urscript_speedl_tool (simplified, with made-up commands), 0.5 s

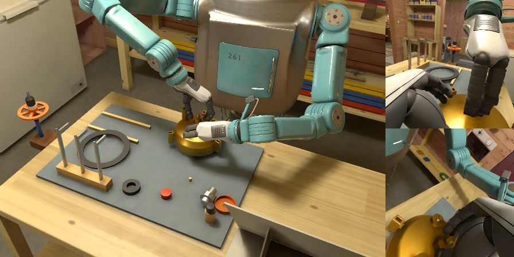R 25 683 886, -1 100 0, 95 1 -32, 27, tips 15 26 124, 21 68 125, 4 68 126. L 35 704 845, -25 66 71, 96 9 25, 66, tips 15 -5 124, 21 -87 125, 4 -87 126. Base. Camera 792, 1 64 77, 100 -1 0

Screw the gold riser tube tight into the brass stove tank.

right: speedl(in_tool([-0.001, -0.004, -0.001, 0.00, -0.01, -1.85]), a=5)
right: rq_move(185)
right: set_thumb([0.000, 0.000, 0.000])
right: set_index([0.000, 0.000, 0.000])
right: set_middle([0.000, 0.000, 0.000])
left: speedl(in_tool([0.000, 0.000, 0.000, 0.00, 0.00, 0.00]), a=5)
left: rq_move(74)
left: set_thumb([0.000, -0.002, 0.000])
left: set_index([0.000, 0.000, 0.000])
left: set_middle([0.002, -0.001, -0.001])
set_base([0.000, 0.000, 0.000])
